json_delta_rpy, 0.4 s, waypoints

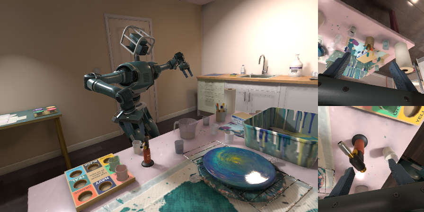R 309 -582 196, 1 29 -96, -100 6 1, 75. L 408 246 389, 49 -13 -86, 26 97 0, 87. Base. Camera 742 -1253 539, -39 88 -26, 92 38 -7

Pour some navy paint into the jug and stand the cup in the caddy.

{"right": {"position": {"x": 78.1, "y": 76.5, "z": -0.6}, "rotation": {"roll": -3.2, "pitch": 0.1, "yaw": -7.8}, "grip": 0.72}, "left": {"position": {"x": 0.1, "y": 0.0, "z": 0.0}}, "base": {"forward": 0.1, "left": 0.1, "turn_left": 0.0}}
